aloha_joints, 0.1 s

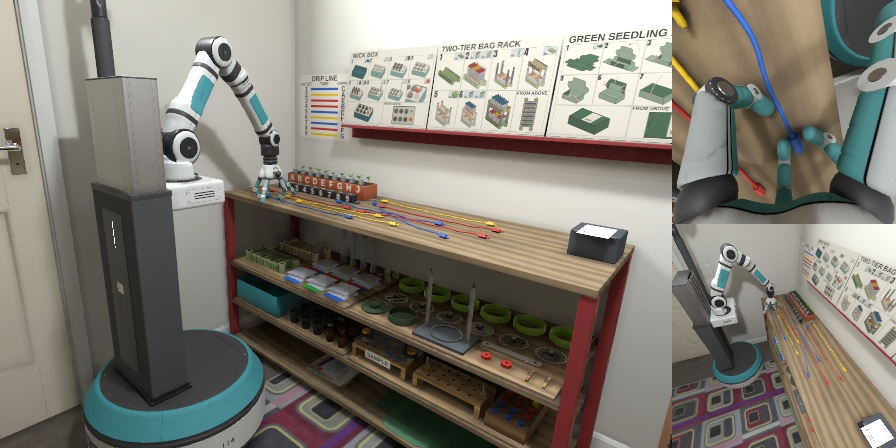R joints -10 25 118 -2 37 -92, 513 86 780, 0 -3 -100, -25 97 -3, 47, tips 0 -31 133, 113 -37 129, 18 25 133, -18 25 133, -113 -37 129. Torso joints 562. Base. Camera -622 -1312 1173, 71 65 -27, 68 -74 2
[-0.181, 0.433, 2.066, -0.036, 0.641, -1.611, 0.30, 0.000, -0.031, 0.133, 0.113, -0.037, 0.129, 0.018, 0.025, 0.133, -0.018, 0.025, 0.133, -0.113, -0.037, 0.129, 0.562, 0.000, 0.000, 0.000]

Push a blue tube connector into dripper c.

[-0.181, 0.437, 2.063, -0.038, 0.643, -1.601, 0.29, 0.000, -0.032, 0.133, 0.113, -0.037, 0.129, 0.017, 0.024, 0.133, -0.019, 0.025, 0.133, -0.113, -0.037, 0.129, 0.562, 0.000, 0.000, 0.000]
